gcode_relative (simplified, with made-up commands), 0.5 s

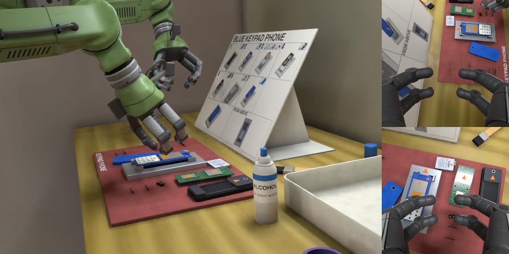R 486 -82 75, 44 10 -89, 18 -98 -1, 27, tips 18 -22 131, 18 21 131, -18 21 131, -18 -21 131. L 615 188 149, -1 -53 -85, -100 1 0, 38, tips 18 27 130, 18 -27 131, -18 -27 130, -18 27 130. Camera 275 -785 275, 34 91 -22, 93 -36 -8

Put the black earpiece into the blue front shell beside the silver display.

T1 G91 G1 X-7.4 Y-11.4 Z-14.8 A-0.3 B-1.4 C2.7 S23.0
T1 M100 (thumb) 0.0 1.0 -1.0
T1 M100 (index) 0.0 -2.6 -1.0
T1 M100 (middle) 0.0 -3.1 -1.1
T1 M100 (ring) 0.0 3.5 -1.6
T2 G91 G1 X0.4 Y0.4 Z-0.5 A0.0 B0.0 C0.0 S38.2
